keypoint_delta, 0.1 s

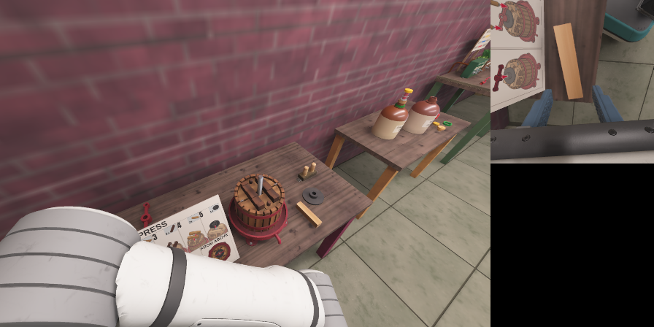R -323 727 45, 4 100 6, 64 2 -77, 55. Base. Camera 833, 0 69 73, 100 0 0

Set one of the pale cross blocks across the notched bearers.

R492533498508501503515499509 B500500500
